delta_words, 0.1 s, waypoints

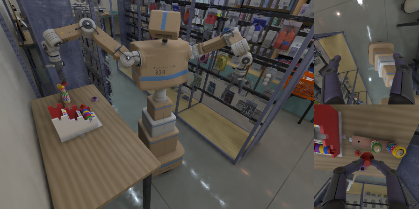R -614 548 955, 1 100 0, -70 1 71, 11, tips 0 -13 145, 0 15 146. L 507 538 860, 0 100 0, -91 0 -42, 126, tips 0 75 146, 0 -74 147. Base. Camera 772, 3 60 80, 100 -5 0

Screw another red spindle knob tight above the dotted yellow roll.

R left 37 down 6 away 31 tipaway 0 close 11t500520490i500470484 L right 1 tipaway 0 B499500500
